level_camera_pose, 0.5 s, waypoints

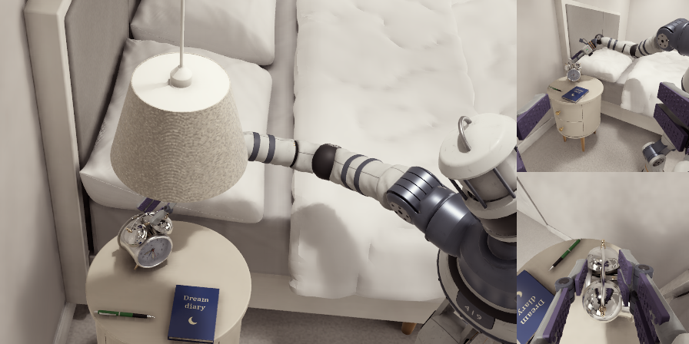R -138 1319 1227, -64 62 -46, -54 7 84, 38. L 319 1147 651, -38 14 92, 92 -5 39, 120. Camera 1490, 6 69 72, 100 -8 0
R465830557436562454446507584038 L580787413462514592592495539120

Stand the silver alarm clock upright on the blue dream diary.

R466830557436562454447507584000
